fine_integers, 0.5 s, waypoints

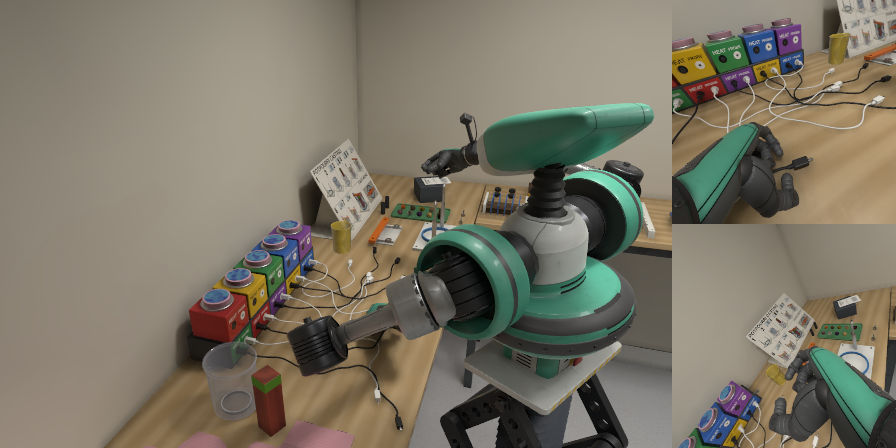R 552 -242 361, 51 72 -47, 76 -63 -16, 16, tips 17 25 107, 17 69 108, 7 44 74, -10 40 66, -21 39 60. L 402 33 14, 16 -43 -89, -94 -35 1, 15, tips 18 -26 106, 17 -68 108, 6 -43 74, -10 -40 66, -21 -39 60. Base. Camera -451 842 895, 72 -54 -43, -62 -79 -4
55162,-24231,36139,-21295,-8673,-11588,1599,1745,2526,10662,1724,6854,10776,658,4395,7432,-994,4017,6614,-2142,3925,5990,40153,3287,1436,23134,-15973,5601,1472,1751,-2582,10602,1734,-6797,10771,628,-4312,7405,-1017,-4002,6598,-2148,-3875,5979,0,0,0

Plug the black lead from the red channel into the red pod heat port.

55171,-24260,36118,-21297,-8676,-11589,1607,1737,2509,10662,1726,6859,10773,658,4396,7442,-994,4016,6623,-2119,3929,5997,40215,3301,1005,23090,-16015,5575,1459,1743,-2564,10602,1735,-6802,10767,629,-4327,7340,-1022,-3993,6597,-2121,-3876,5980,-1,3,1
